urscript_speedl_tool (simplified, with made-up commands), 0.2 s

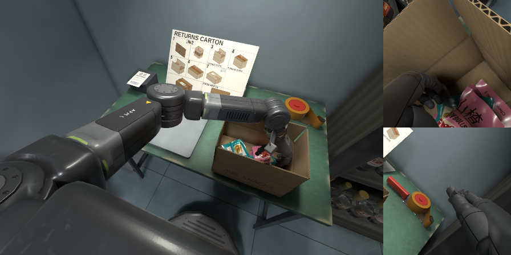R 494 359 181, 3 96 28, 12 -28 95, 30, tips 56 104 75, 27 144 97, 4 154 102, -17 145 98, -40 123 85. L 281 571 270, -19 98 7, -91 -20 36, 67, tips 15 -5 124, 21 -88 126, 4 -87 125, -13 -87 122, -28 -85 110. Base. Head 22 53. Camera 1400, -1 81 59, 100 1 0

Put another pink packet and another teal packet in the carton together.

right: speedl(in_tool([0.000, 0.000, 0.000, 0.00, 0.00, 0.00]), a=5)
right: rq_move(176)
right: set_thumb([0.000, 0.000, 0.000])
right: set_index([0.000, 0.000, 0.000])
right: set_middle([0.000, 0.000, 0.000])
right: set_ring([0.000, 0.000, 0.000])
right: set_little([0.000, 0.000, 0.000])
left: speedl(in_tool([0.000, 0.000, 0.000, 0.00, 0.00, 0.00]), a=5)
left: rq_move(73)
left: set_thumb([0.000, 0.000, 0.000])
left: set_index([0.000, 0.000, 0.000])
left: set_middle([0.000, 0.000, 0.000])
left: set_ring([0.000, 0.000, 0.000])
left: set_little([0.000, 0.000, 0.000])
set_base([0.000, 0.000, 0.00])
set_head([0.00, 0.00])
